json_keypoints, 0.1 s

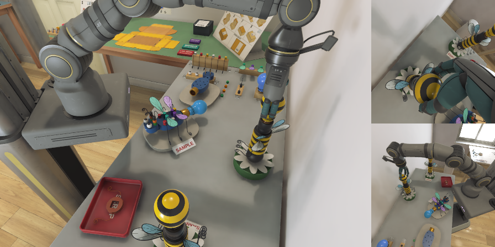R 560 -200 265, 31 37 -88, -55 -69 -48, 50, tips 7 6 104, 21 68 106, 6 69 105. Base. Camera 286 -567 594, 11 71 -70, 99 -16 -2
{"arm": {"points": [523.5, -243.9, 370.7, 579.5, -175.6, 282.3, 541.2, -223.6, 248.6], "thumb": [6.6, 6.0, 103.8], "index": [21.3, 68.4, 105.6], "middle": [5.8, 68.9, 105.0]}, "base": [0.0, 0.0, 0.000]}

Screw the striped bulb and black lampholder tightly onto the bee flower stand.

{"arm": {"points": [521.3, -240.6, 367.0, 576.8, -181.6, 274.4, 543.7, -217.0, 248.3], "thumb": [18.6, 20.0, 103.8], "index": [18.3, 65.4, 105.5], "middle": [4.1, 64.5, 104.9]}, "base": [-0.1, 0.0, 0.000]}
